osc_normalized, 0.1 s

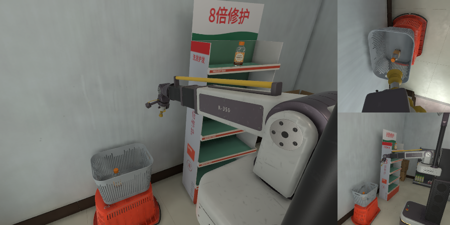R 779 -12 892, 33 -1 -95, -92 -24 -31, 40. Camera -83 390 1362, 80 -42 -43, -46 -89 1

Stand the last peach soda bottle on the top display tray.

[0.041, 0.092, -0.110, -0.001, 0.008, 0.029, -1.00]
